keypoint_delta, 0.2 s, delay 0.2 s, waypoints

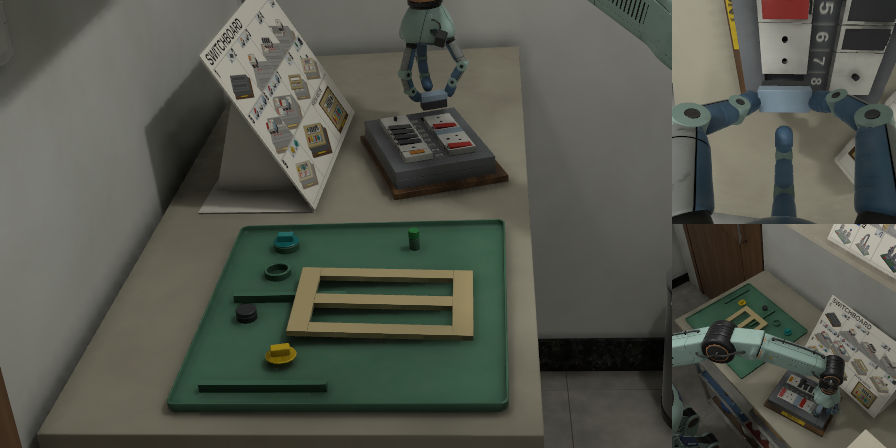R 103 675 1851, 1 100 -1, -95 1 32, 40, tips 0 -32 146, 28 17 146, -16 9 143. Base. Camera 770, -4 45 89, 100 9 0

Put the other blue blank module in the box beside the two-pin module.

R500500499485500506513500496t500508498i492488496m499500500 B499500500
